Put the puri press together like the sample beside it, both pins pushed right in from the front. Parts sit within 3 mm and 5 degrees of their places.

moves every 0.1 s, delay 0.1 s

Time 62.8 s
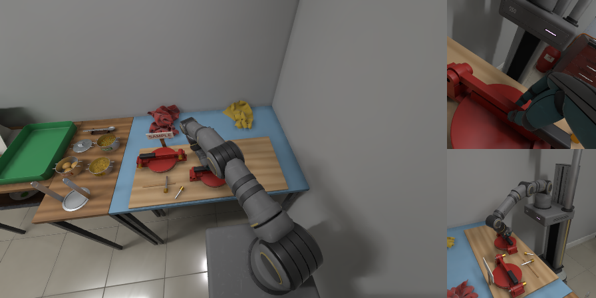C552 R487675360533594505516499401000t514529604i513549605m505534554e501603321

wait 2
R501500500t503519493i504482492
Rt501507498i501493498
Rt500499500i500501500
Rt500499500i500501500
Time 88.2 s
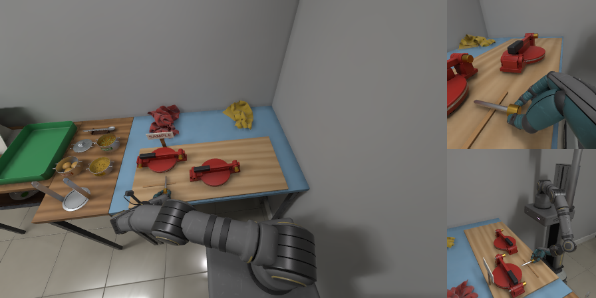C552 R435687337491565576599500513004t512526604i513550605m505534554e471609282

R503489500
R507479498
R521471493
R538471487500499500500
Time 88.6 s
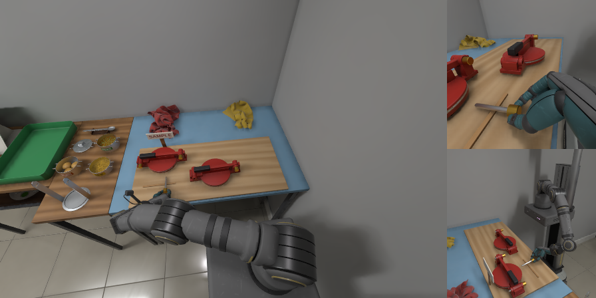C552 R436684336491565576599500513004t511526604i513550605m505534554e472603282

R554478482
R565488479500499500500
R570498480500499500500e513458489
R568506483
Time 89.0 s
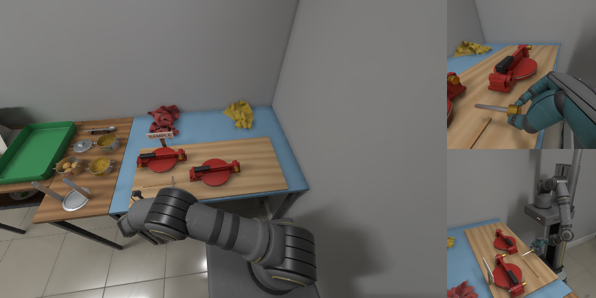C552 R451678331489564576599500514004t511526604i513550605m505534554e476585279

R557510491
R543513499
R526510503
hold
